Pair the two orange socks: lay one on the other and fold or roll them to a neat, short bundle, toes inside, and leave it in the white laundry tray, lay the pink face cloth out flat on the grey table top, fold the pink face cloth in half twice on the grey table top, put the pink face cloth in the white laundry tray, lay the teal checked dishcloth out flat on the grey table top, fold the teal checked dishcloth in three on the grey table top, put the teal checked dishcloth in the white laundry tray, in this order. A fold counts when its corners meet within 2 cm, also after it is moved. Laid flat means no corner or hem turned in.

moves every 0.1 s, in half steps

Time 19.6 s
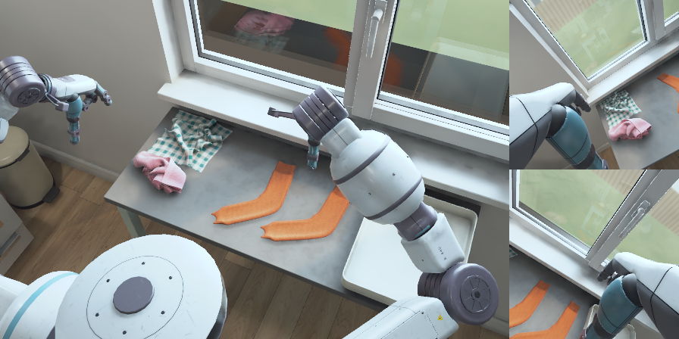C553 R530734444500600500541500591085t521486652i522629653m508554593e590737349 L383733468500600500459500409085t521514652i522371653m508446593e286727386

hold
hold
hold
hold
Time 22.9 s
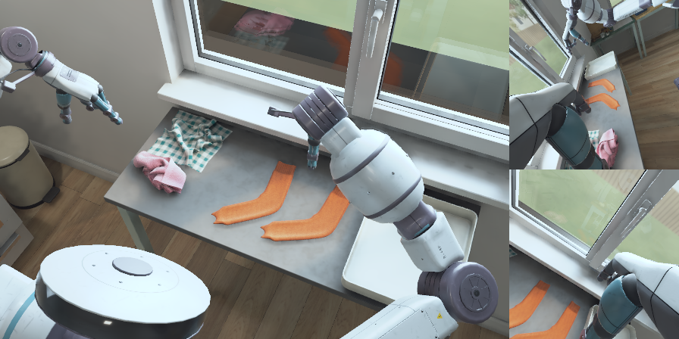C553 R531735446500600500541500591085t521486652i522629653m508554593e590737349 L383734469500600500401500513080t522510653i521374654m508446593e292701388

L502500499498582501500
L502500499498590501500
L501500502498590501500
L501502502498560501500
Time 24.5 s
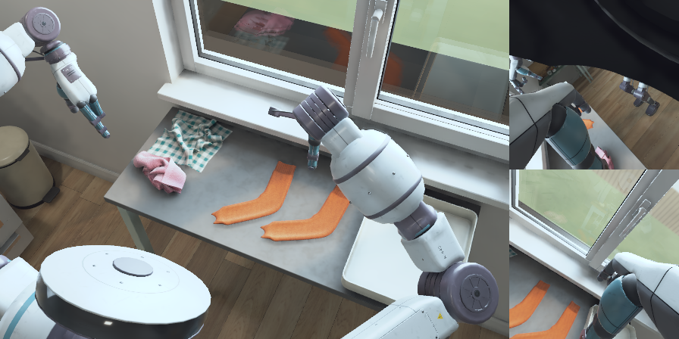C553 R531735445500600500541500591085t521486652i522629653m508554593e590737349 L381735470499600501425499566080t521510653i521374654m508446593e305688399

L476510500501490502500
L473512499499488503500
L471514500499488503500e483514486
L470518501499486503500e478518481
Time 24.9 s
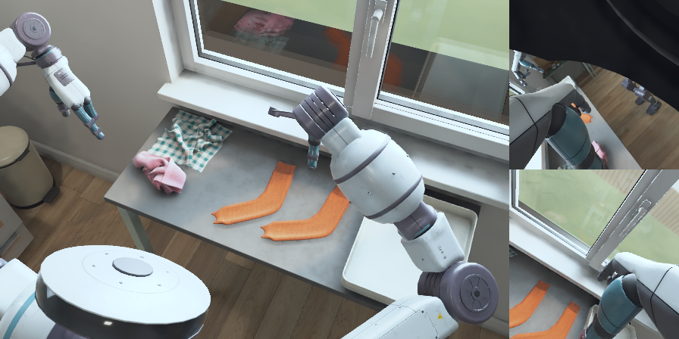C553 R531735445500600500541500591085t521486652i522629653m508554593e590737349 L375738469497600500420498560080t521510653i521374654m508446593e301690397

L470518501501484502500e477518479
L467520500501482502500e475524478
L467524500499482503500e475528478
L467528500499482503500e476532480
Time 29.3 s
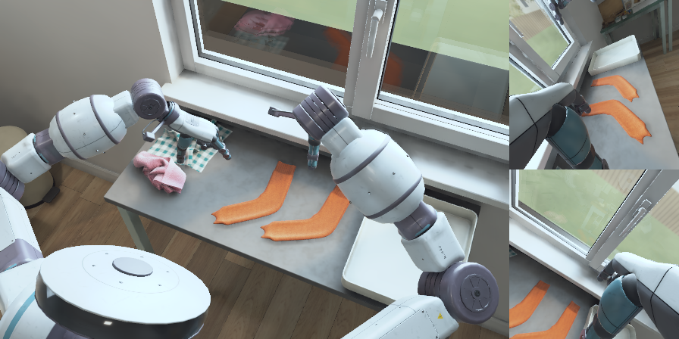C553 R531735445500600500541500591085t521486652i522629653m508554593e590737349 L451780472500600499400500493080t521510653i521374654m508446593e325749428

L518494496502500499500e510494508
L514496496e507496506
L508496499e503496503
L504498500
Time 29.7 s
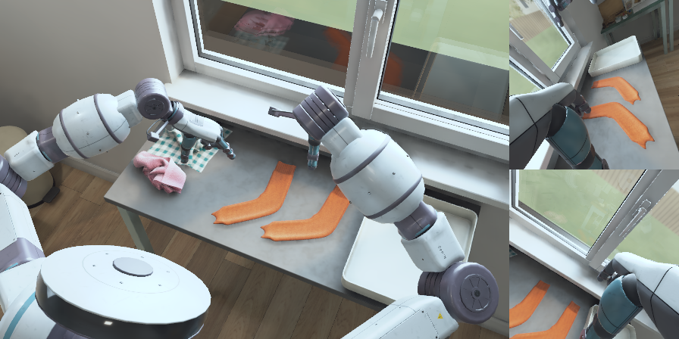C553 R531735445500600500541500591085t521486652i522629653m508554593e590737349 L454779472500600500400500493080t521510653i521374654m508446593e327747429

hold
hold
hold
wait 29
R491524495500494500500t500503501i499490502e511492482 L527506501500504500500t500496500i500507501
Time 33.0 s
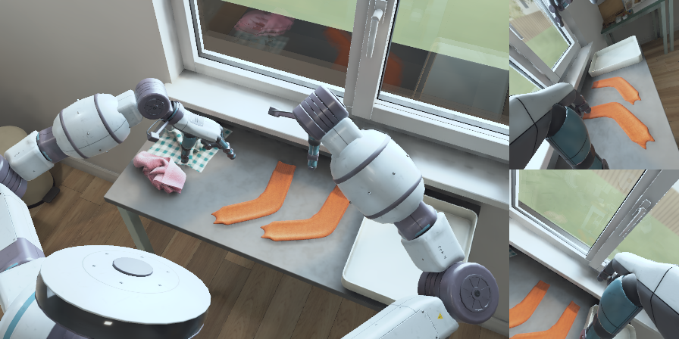C553 R531735445500600500541500591085t521486652i522629653m508554593e590737349 L454779472500600500400500493079t521510653i521374654m508446593e327747429

R484552490500490500500t500506501i499486502e517498470 L555514501500506500500t500492500i500510501
R477580484500484500500t500509501i500485501e519524465 L589522501500508500500t500489500i500512500
R471596480501480502500t500510500i500488500 L605526503503510501500t500489500i500511500
R466604478501478502500t500510500i500490500 L613530501502512499500t499489500i500510500
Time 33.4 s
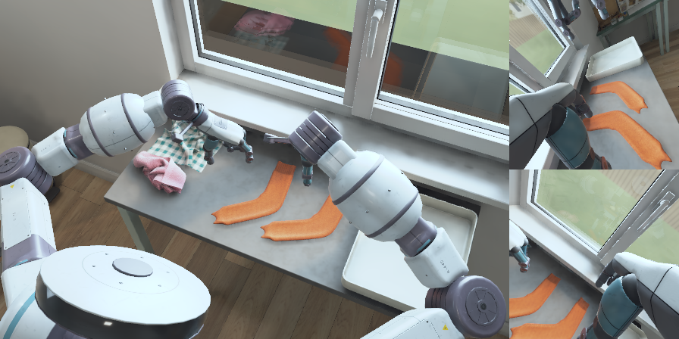C553 R525751442500600500530500595064t522497653i521610654m508554593e593741343 L472783473500600500400500500059t522497653i521389654m508446593e340751436

R466604478501478502500t500511500i500490500 L614528503502512499500t499489500i500510500
R466604478498478501500t500511500i500489500e508556465 L613528501500510500500t500489500i500511500e603516534
R466604478498478501500t500511500i500494500e503566468 L613528501502512499500t500489500i500511500e606512531
R468604477500478500500t500511500i500495500 L613530501502512499500t500489500i500505500e606512524
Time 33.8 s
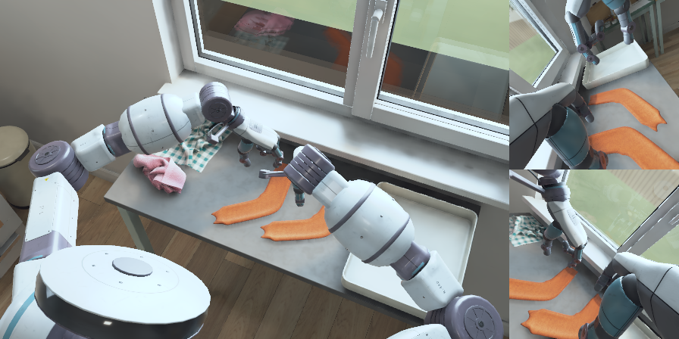C553 R518772437501600500515500599046t522511653i521600654m508554593e594754337 L495789473500600500400500509039t521483653i521403655m508446593e362755444

R465606476501478502500t500511500i500496500 L614530503502512499500t500492500i500505500e610514520
R464604479501478502500t500505500i501492500m500500499 L613530501502512499500t500498500i500504500e610514514
R465604481501478502500t500499500i500499500m501500500 L612532500502514499500t500502500i500501500e613516508
R464594488500482500500t499500500i499500500 L609540499502518499500t501496500i501506500m500500499e615518501
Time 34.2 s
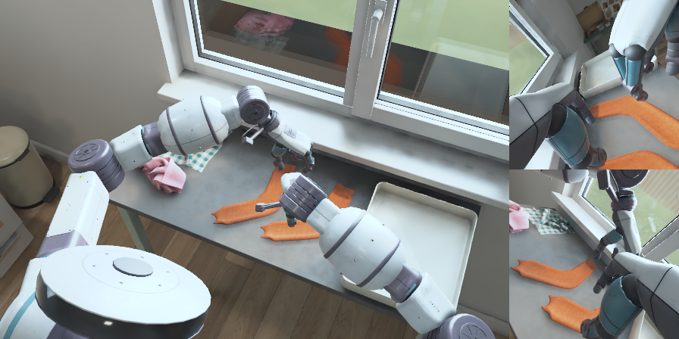C553 R511794433500600500499500600037t522517653i522595654m509554592e594766331 L518795474499600500402499518034t521480653i521405655m508446593e385758447

R464580499501488502500t500502500i500499500m500500501 L608544497502520499500t501500500i500501500m500499500e617518495
R464566508t501513499i502488499m500500497 L605550494501524497500t500498500i500502500e619518490
R467558510500498500500t500501500i500501500m499500500 L602554493501528497500i500499500m500500501e622516484
R466550513t500499500m500500501 L600556492502530499500
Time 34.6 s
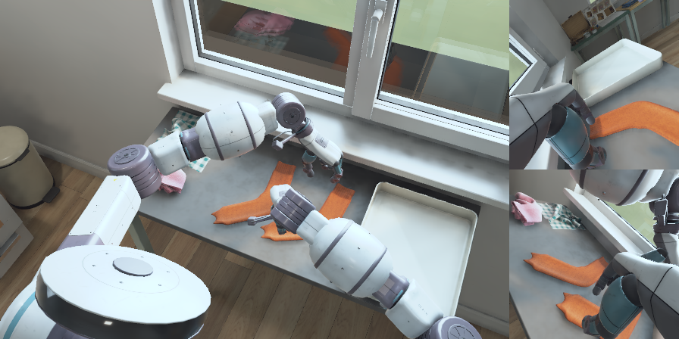C553 R504807435500600500495500600030t522523653i522591654m508554592e591773332 L539806473500600500407500536031t521478653i522407655m508446593e410761445

R466548513 L596556489502528499500
R471540513t500499500 L581550490502524499500
R478532510 L560538492502518499500
R487516506 L531520497502510499500
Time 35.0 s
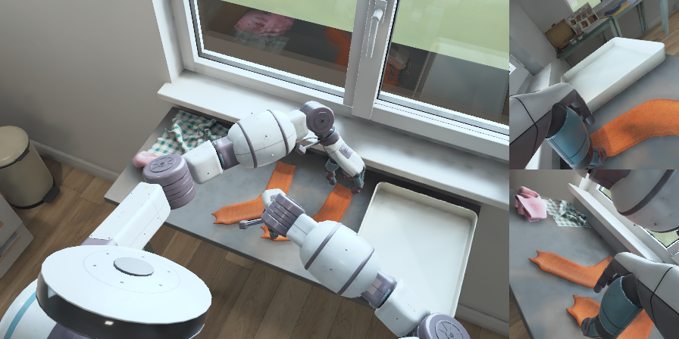C553 R499815437500600500495500600035t521520653i521596654m509554593e587779336 L554815471500600500413500550031t521477653i522407655m508446593e433763438

R494504501
hold
hold
R499518503 L500518504
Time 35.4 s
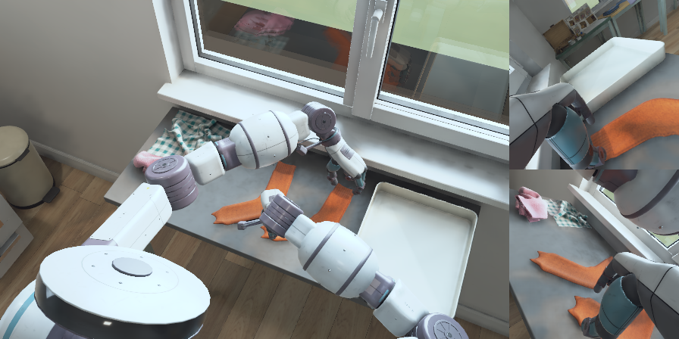C553 R498815437500600500495500600035t521520653i521596654m509554593e586780336 L555815471500600500414500551031t521477653i522407655m508446593e435763437

R501536506 L501536508
R499546507499500503500 L502548510
R499542507 L502540510
R497526503 L502524505
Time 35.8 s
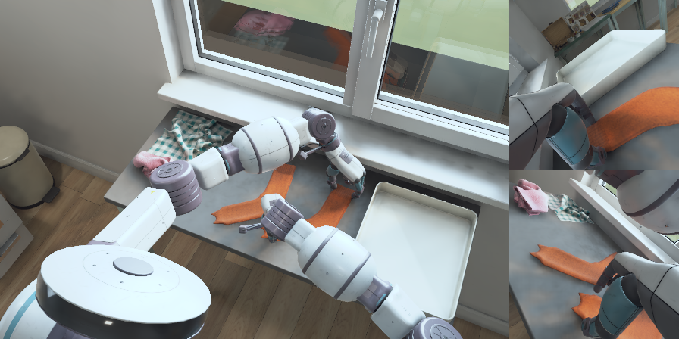C553 R498823438499600499495501600035t521520653i521596654m509554593e585783335 L555823473500600500414500551031t521477653i522407655m508446593e437766435

R498510501 L501508502
hold
hold
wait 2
R500502500
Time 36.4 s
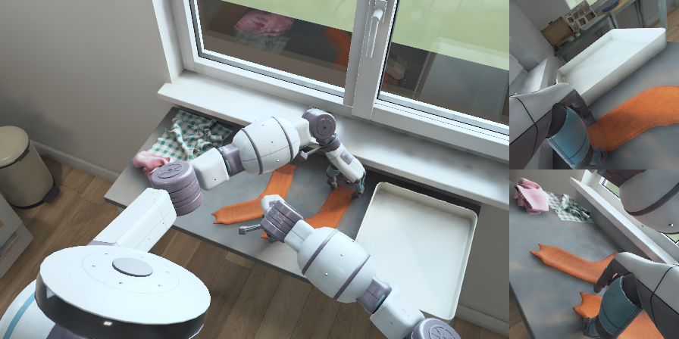C553 R498824438499600500495500600035t521520653i521596654m509554593e585784334 L555823473500600501414500550031t521477653i522407655m508446593e438767435

R500504500 L500506500
R500506500 Li499500500
R500506500
R502506499t500504500i500497500 L498506501t500496500i500503500
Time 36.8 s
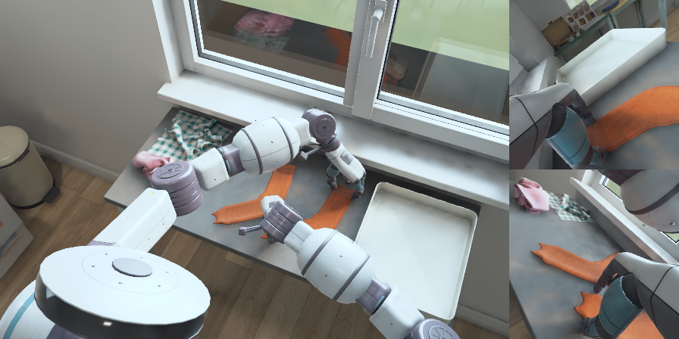C553 R497824438499600500495500600035t521520653i521596654m509554593e585785334 L555823473500600501414500550031t521477653i522407655m508446593e438767435

Rt500505500i500495500 L496506502t500495500i500505500
Rt500505500
Rt500504500 L500506500t500495500i500505500
R501506502t500504500i501495500 Lt500495500i500505500
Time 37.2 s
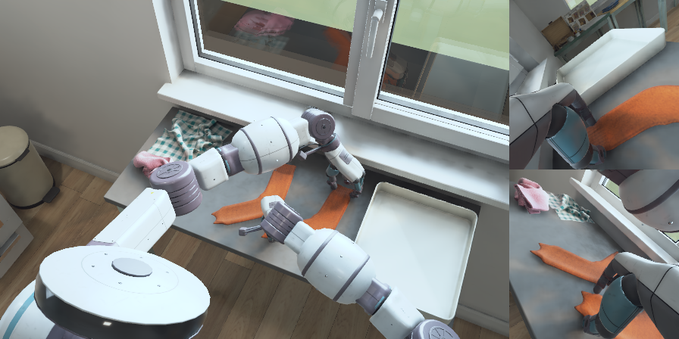C553 R498824438499600500495500600028t522525653i522593655m509554593e585785334 L555823473500600501414500550025t521475653i522411655m508446593e437767435

Li501505500
Rt500504500 L503508501t501495500i501506500
Rt500504500i501495500 Lt501495500i501506500
Rt500504500 L500506500t500494500i500506500
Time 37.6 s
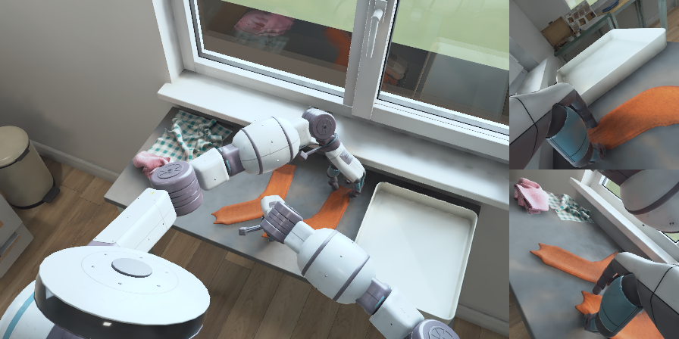C553 R498824438499600500495500600024t522528653i522590655m509554593e585785334 L555823473500600501414500550020t522471654i523417655m508446593e438767435

Rt500504500i500495500 Lt500494500i501506500
Rt500504500i500495500 Lt500494500i501506500
Rt499504500i500494500 Lt500494500i501506500
Rt500504500i501494500 Lt500493500i500506500
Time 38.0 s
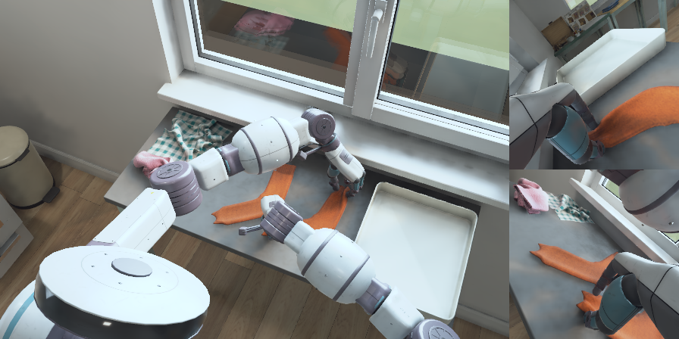C553 R497824439499600501495499600018t521533653i522588655m509554593e585785334 L555823473500600501414500550012t521467654i524424655m508446593e437767435

R501508497t500504500i501493500 Lt500492499i500506500
Rt500504500i501493500 Lt500491499i501506500
Rt500504500i501492500 Lt500492499i501507500
Rt500504500i501491499 Lt500495500i501507500
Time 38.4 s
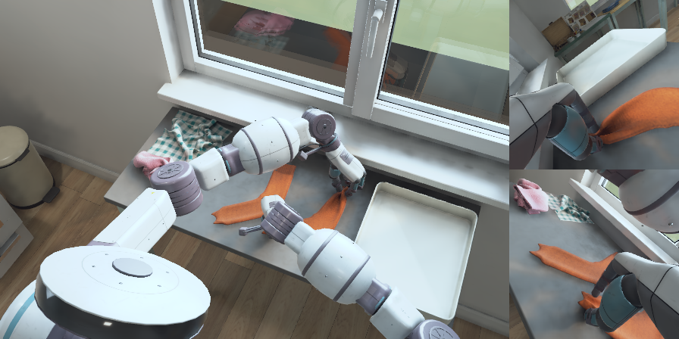C553 R498824439499600501495499600011t522537653i523584656m509554593e585785334 L555823473500600500414500550000t521458653i524430656m508446593e438767435

R501508497t500504500i501490499 Lt500495500i501507499
Rt500504500i501490499 Lt500495500i501508498
R500506500t500504500 Lt500494499
Rt500504500i501492500 Lt500496499i500502499
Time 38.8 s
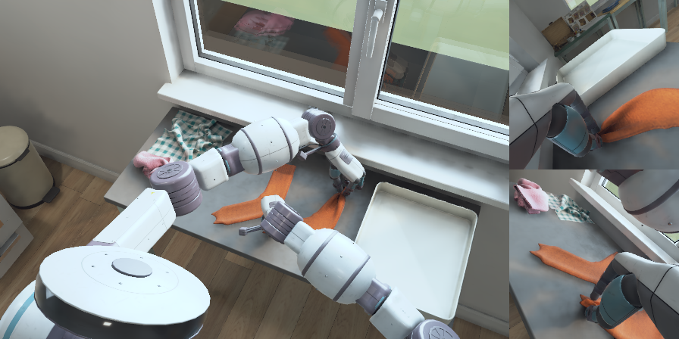C553 R498824438499600501496499600002t522542653i524575655m509554593e585785334 L555823473500600501414500550000t521455654i525434656m508446593e437767435

Rt500505500i501493500 Lt500493498i501508498m500500499
Rt500505500i501492500 Lt501487496i502514495m500500496
R501508497t499505500i501490499 Lt502482494i504519493
Rt500505500i502490498 Lm500500496
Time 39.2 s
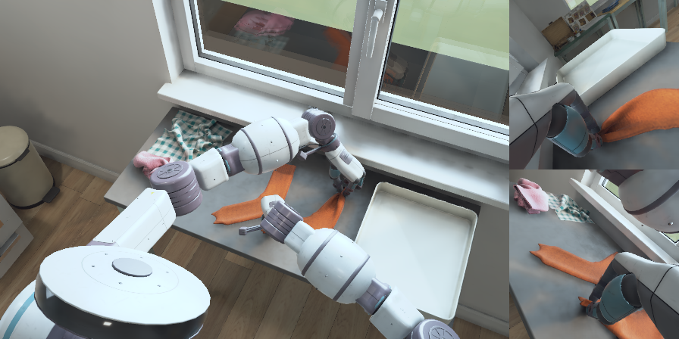C553 R498824438499600501495499600000t521547654i524569656m509554593e585785334 L555823473500600501414500550000t522455653i527434656m508446589e437767435

Rt500505500i502491498 Lm500500496
Rt500507499i501492498 Lm500500496
Rt500507498i501491498m500500499 Lm501500496
Rt501513496i502484495m500500496 Lm501500496
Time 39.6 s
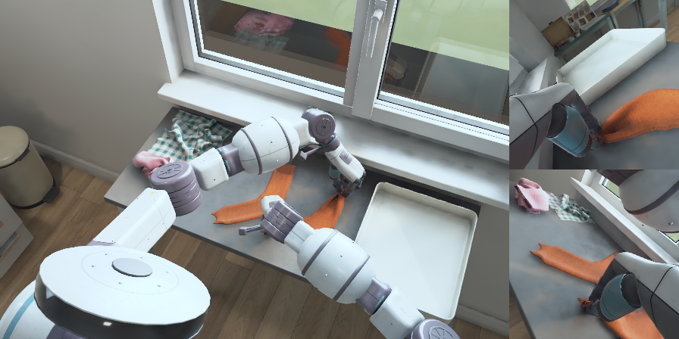C553 R498824438499600500495500600000t521548654i524569656m509554593e585785334 L555823473500600501414500550000t522454653i529435655m509446584e437767435

R500500500t502519493i504478492 L500500500m500500496
R498486501499500498500i504477492m500500496 L500486500m500500496
R493470503t502520493m500500496 L495470504498500501500i499518493m500499497
R485456505499498498500m500500496 L486456508498498501500m500499498
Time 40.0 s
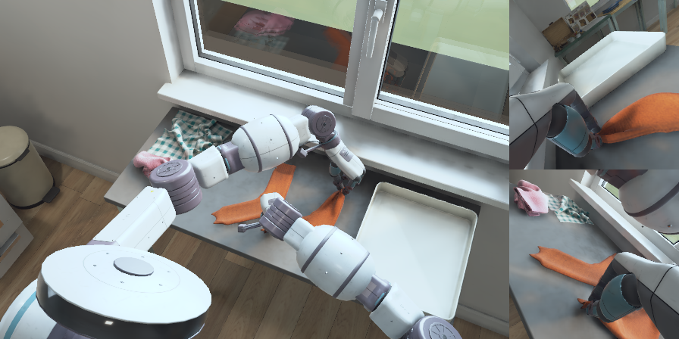C553 R497820439500600500495500600000t522548654i525567656m509554587e584784335 L554820473500600500414500550000t520455653i525435655m509445580e437766436

R473450508m500500496 L470450516500496500500
R458444515500494500500m500500496 L453446526500494500500m500499499
R442450522500492500500m500500496e475480560 L431452540500492500500t504481494e430482530
R427466529500488500500m500500496e463486569 L414464548498490501500e418488527
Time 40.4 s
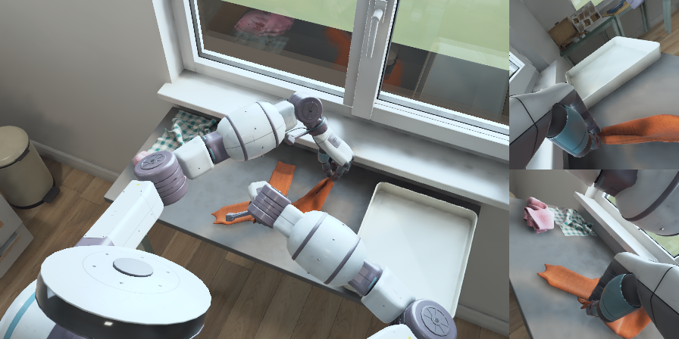C553 R488810442500600500491500600000t522548654i525567656m509554582e581780344 L544809479500600501411499546000t519455653i525435655m509444579e427762440

R418486533499488498500e453496570 L401484554500488500500e409498526
R416504532500488500500m500501498e446508564 L400502554498488501500e409508517
R421518529500490500500m500501498e448514554 L405518552500488500500e417514511
R432530524500490500500e453518541 L417530544498490501500e432518505
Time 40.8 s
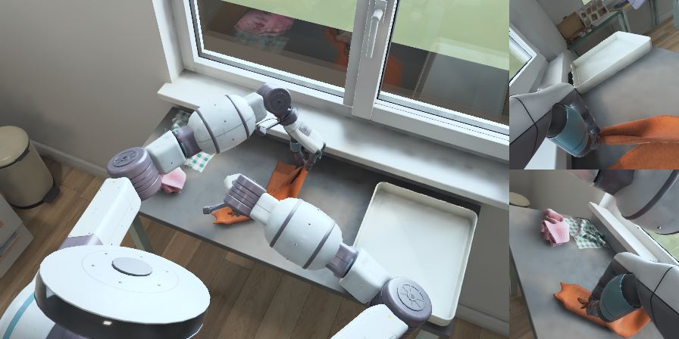C553 R471811448501600499483501599000t522548654i525567656m509555579e571781358 L524810490500600500408500538000t519455653i525435655m509444578e409763444

R442534522501492502500e459520530 L431536538500492500500e444516503
R453538517501492502500 L444538532500494500500
R463540515500494500500 L454538525500494500500
R466536513500494500500 L460536523
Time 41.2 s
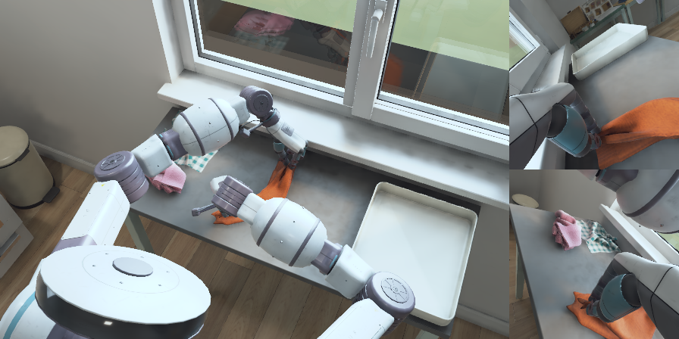C553 R462819452501600499478501598000t522548654i525567656m509555578e563785363 L513818496500600500406500534000t519455653i525435655m509444578e399767444

R476528509 L472526515500496500500
L485514507
L496502502i503519493
hold
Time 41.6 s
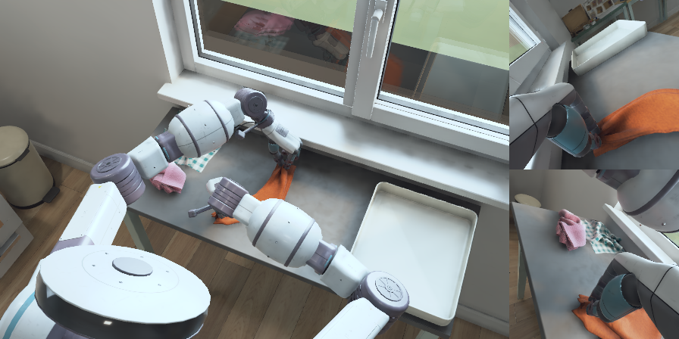C553 R459821452501600499477501597000t522548654i525567656m509555578e561787364 L510820498500600500406500533000t519455654i525436655m509444578e397769444

hold
Lt504480494
hold
R500498500t501510496i502490496m500500503 L500498500t503491497i501506498m500501503
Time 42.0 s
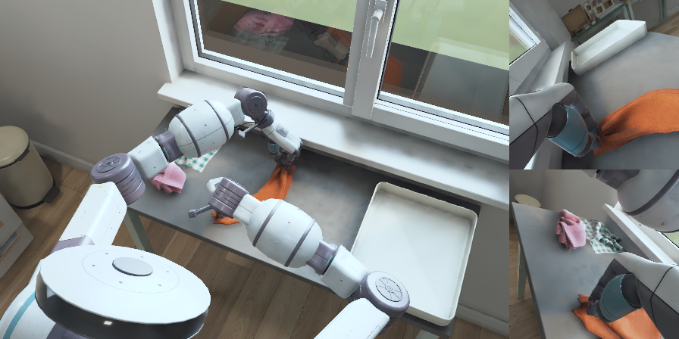C553 R459821452500600499477501597000t522548654i525567656m509555578e561787364 L510820498500600500406500533000t519455654i525436655m509444579e397769444

R500496500t500490499i498511500m500500507 L502496499t502511500i498484501m500502509
Rt500478499i497523500m500499513 L500496500t502524499i497472500m500501508
R500496500t500473500i496526499 L499496498t502527500i497469500m500501510
R501496502t500482500m500499505 L500496500t500518500i498481499m500500503
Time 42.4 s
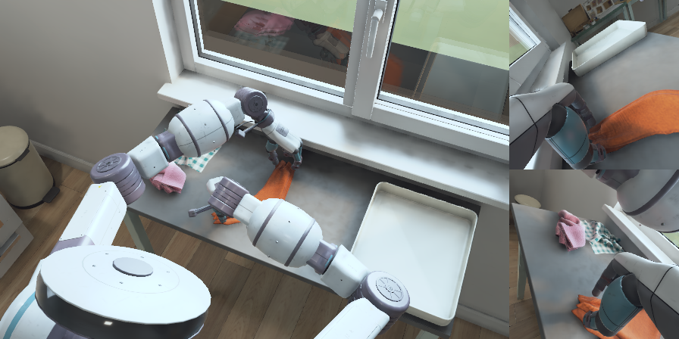C553 R460821452500600499477501597026t521526654i522590655m509554591e561787364 L510820497500600500406500533031t521478653i522408655m509446590e397768444

R501494502t500493500i499507499m500500503 L500494500t500507500i499491499m500500503
R500490500 L500490500t500501500m500500503
R500480500 L500480500
R504460498 L496460500
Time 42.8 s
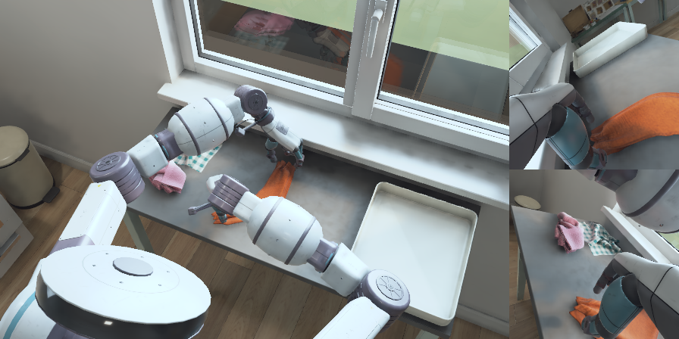C553 R460818453500600499477501597031t521522653i521593655m509554593e561786365 L510816497500600500406500533036t521482653i521403655m509446593e396767444

R513446494e516470506 L488446503500498500500
R536446483502504499500e533470490 L472444506500496500500
R561460470500508500500e549478467 L454454510500492500500e452476506
R585474459500510500500e562486443 L436466514500488500500e435482503
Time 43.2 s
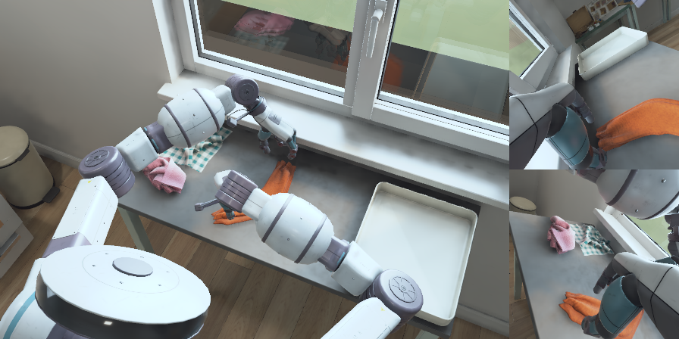C553 R469808448500600500481500598031t521522653i521593655m509554593e567781362 L503806499500600500404500529036t521481653i521403655m509446593e390763446

R596480456501510502500e571486428 L430472514498488501500e429486499
R602484454500512500500e570486422 L423476515498488501500
R604486453498512501500e567482417 L423474515500486500500
R605484455500512500500e566478413 L422472516500486500500
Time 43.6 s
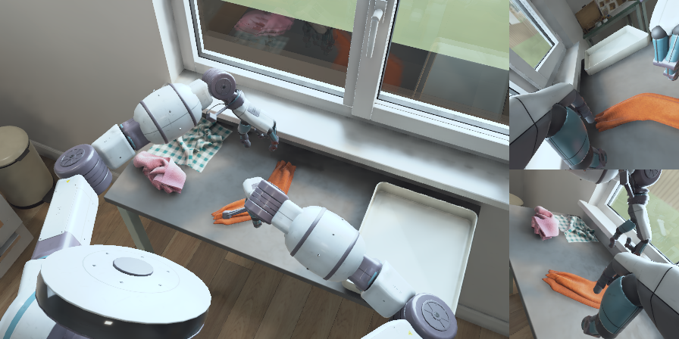C553 R489805439500600500488500599031t521522653i521593655m509554593e581778347 L487801502500600501402500520036t521481653i521403655m509446593e375760445

R604486453500512500500 L422476516500486500500
R604484453500512500500 L422476516498488501500
R600484454498510501500 L426476516498488501500
R586488461498508501500 L436478514498490501500
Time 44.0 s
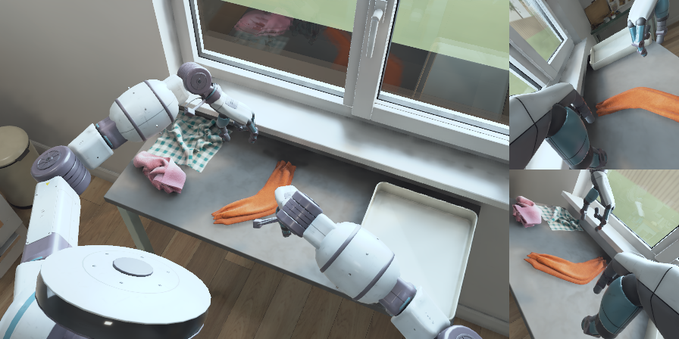C553 R510802430499600501496499600031t521522653i521593655m509554593e593773327 L472796505500600500401500511036t521481653i521403655m509446593e362759443

R566492470499508498500e530474440 L450486510500492500500
R537496485 L472490506500494500500
hold
hold
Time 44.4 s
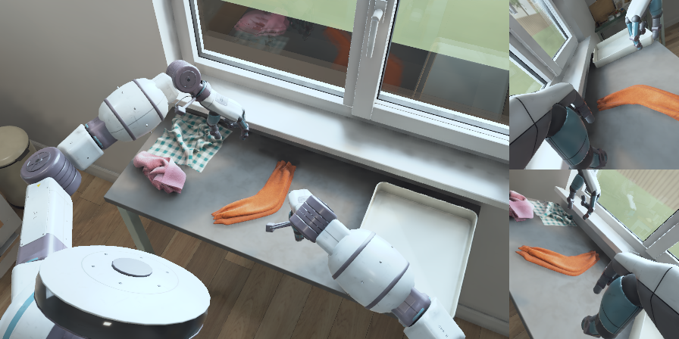C553 R516801427500600501499499600031t521522653i521593655m509554593e597770319 L467794506500600500400500507036t521481653i521403655m509446593e356758441

hold
R500500500
hold
Rt500499500i500502501
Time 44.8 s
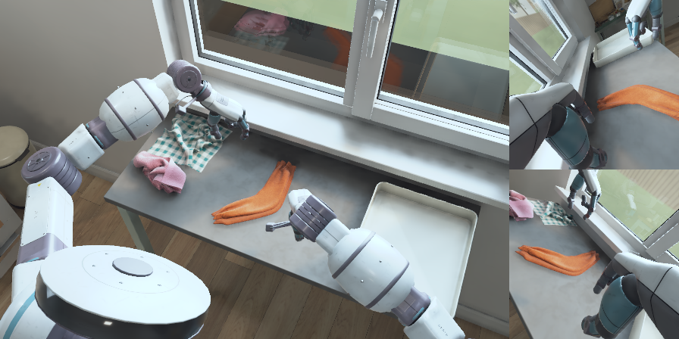C553 R517801427500600501499499600031t521522653i521594655m509554593e597770319 L467794506500600500400500507036t521481653i521403655m509446593e356758441

Rt500492501i501510501m499499511
Rt500479501i501522501m498516540
Rt500473500i505526500m497551557
Rt500474498i505521499m498567547
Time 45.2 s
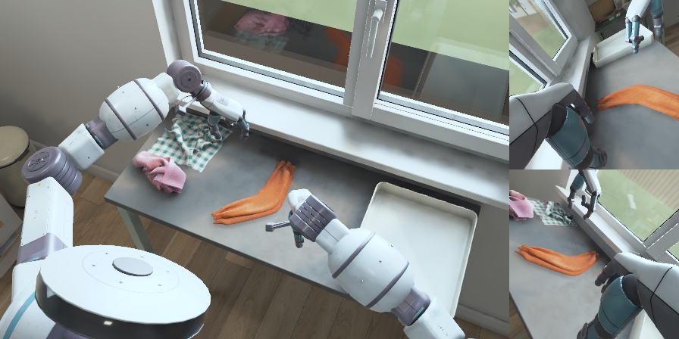C553 R517801427500600501499499600082t521499654i525620656m506584646e597770319 L467794506500600500400500507036t521481653i521403655m509446593e356758441

Rt500482497i505514497m499552520
Rt500491498i504507498m500527502
Rm500515499
hold
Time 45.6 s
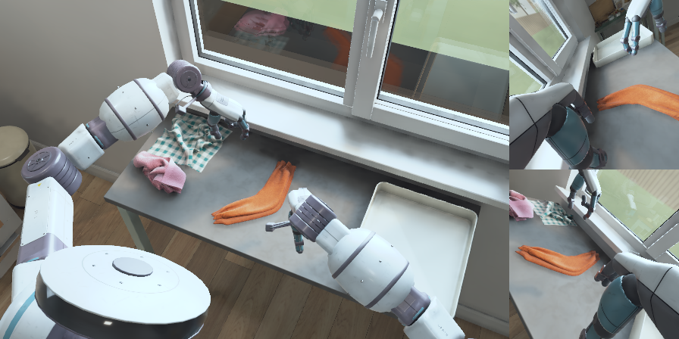C553 R517801427500600501499499600119t521486652i529626655m506627655e597770319 L467794506500600500400500507036t521481653i521403655m509446593e356758441

R492500501498504501500t500504501i501499500m500494500 L493500499501502502500t500496500i500503500
R471502509496514502500t500507501i500496500m500489500 L479498497t500493500i500506500
R447504518495524502500t500510501i500493500m500489500 L463498495500504504500t500490500i501509500
R426506525492532501500t500510501i500495499m500492500 L449498495501506506500t500496500i500505500
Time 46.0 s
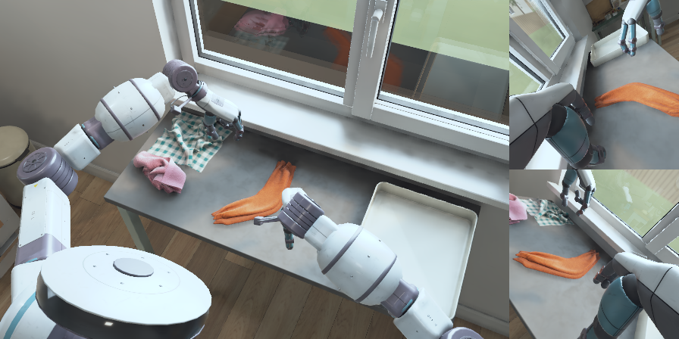C553 R510801429498600498510502599102t521495653i529618657m506618655e594773326 L462794505497600500400497510025t521474653i522410655m509446593e354757441

R417506529492536501500t500510500m500491500 L444496493501506506500t500496500i500505500e465486492
R415506530492540501500t500511500i500496499m500490500 L441496492501506506500t500497500i500504500e459484488
R417506529492540501500t500511500i500493499m500489500 L441494492501506506500t500500499i500501500
R417504529492538501500t500511500i500491500m500489500e419512607 L443494491501506506500t501495499i501505499m500500499
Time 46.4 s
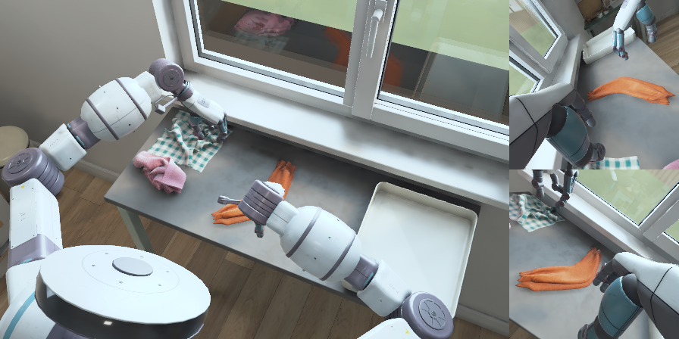C553 R493803434495600493537509593079t521508653i529610655m506605655e579779348 L450793503493600502401493514021t521472653i522413655m509446593e346755438

R415506530492538501500t500511500i500490500m500489500e425486605 L443496491499506507500t500498500i500501500m500499500
R415506530492538501500t500510500i500490500m500495500e430460602 L442498489499506507500t500496500i500504500m500500499
R419508530492538501500t500509500i500490500m500495500e434448596 L439498486501506508500t500491498i501509498m500500497
R423512529494536501500t500502500i500491500m500496500e436446586 L428498478502508510500t500501500i500499500m499500500
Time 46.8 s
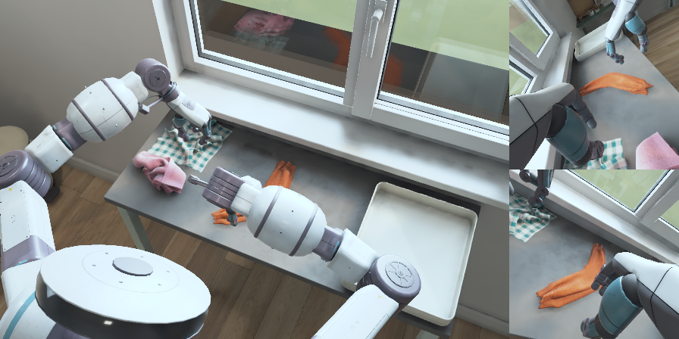C553 R476804440491599489560515579057t521520653i529598655m506596655e565773368 L437793501488599503402488518011t522464652i523420653m509446591e338753435

R427514529496534502500t500502500i500495500e438446577 L420498468501508511500t500503501
R434516530498532501500t500499500i500499500m500499500e440444567 L408500458501510513500m500500502
R443522528500528500500t500505499i500497499m500498499e447448557 L408504452501512513500
R452524524500522500500t500501500i501498500m500499500e453454546 L416504455501510513500
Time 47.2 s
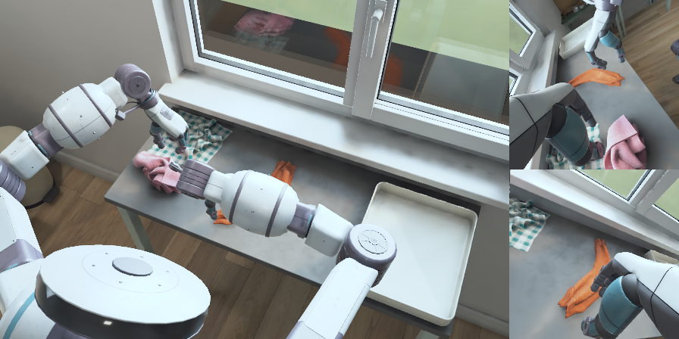C553 R462808446488599490575516564051t522522653i529593654m506593654e553762382 L419793492481598506405480525019t521469653i523415654m509446593e325750428

R462528517500516500500t500502500i500498500m500499500e463464534 L432508461500508511500
R474532514500512500500i501500500m500501500e474468525 L452510471
R484540509500508500500e483474516 L469512481500504504500
R494540505i500501500e493472510 L482510489
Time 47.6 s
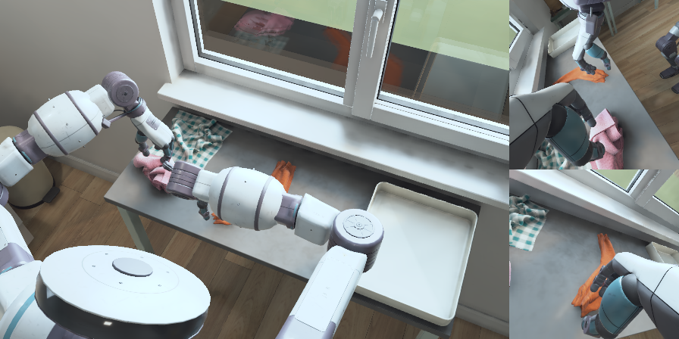C553 R457816449488599490580516558050t522523653i530593654m506593654e546756388 L409794487477597508407475528019t521469653i523414654m509446593e317748422

R499534503e501470506 L490508493
R502520499 L496508495
hold
hold
hold
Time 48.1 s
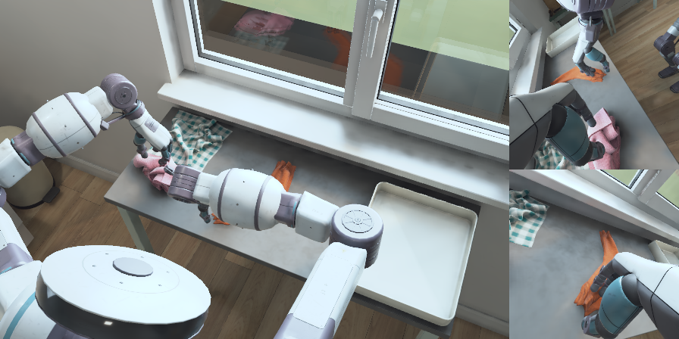C553 R457819449487599491580516558050t522523653i530593655m506594654e546752389 L408796486476597507407475528019t521469653i523414654m509446593e315748421

hold
R498504501
R498508501
R499510498
R499510498
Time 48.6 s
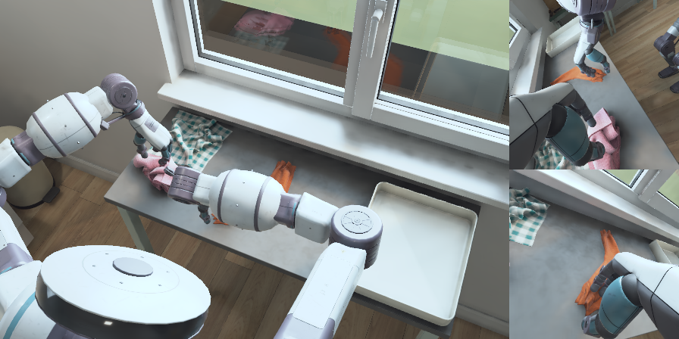C553 R457821449487599491580516558050t522523653i530593655m506594654e546753389 L408796486476597507407475528019t521469653i523414654m509446593e316748421

R499510498
R497508499
hold
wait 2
R500502500
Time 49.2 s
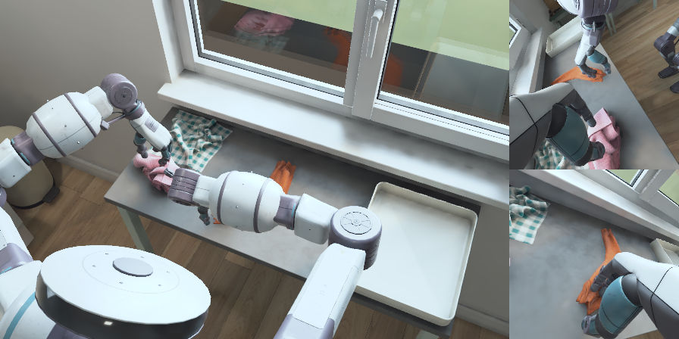C553 R457822448487599491580516558050t522523653i530594655m506594654e546754389 L408796486476597507407475528019t521469653i523414654m509446593e316748421

R500504500
R500506500m500500501
R500508500
Ri500499500
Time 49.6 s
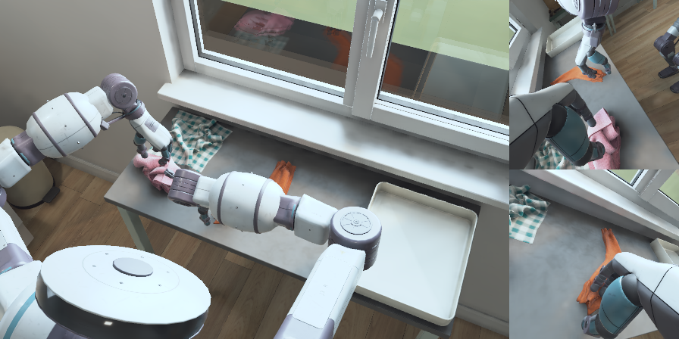C553 R457822448487599491580516558050t522523653i530593655m506593655e546754389 L408796486476597507407475528019t521469653i523414654m509446593e316748421

R499506498 L500500500
hold
hold
R501506493499496503500
